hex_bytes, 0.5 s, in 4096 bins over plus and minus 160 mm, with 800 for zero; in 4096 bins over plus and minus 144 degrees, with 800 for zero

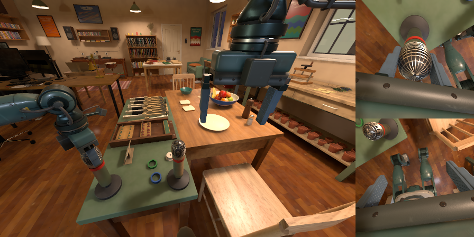R 115 129 213, 0 100 0, 100 0 -6, 110. L -286 321 268, 0 100 0, 80 0 -60, 49. Base. Camera 505, 0 53 85, 100 0 0

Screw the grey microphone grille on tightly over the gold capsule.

8008008008008008000007FF7FF8007FD8047A4758800800800
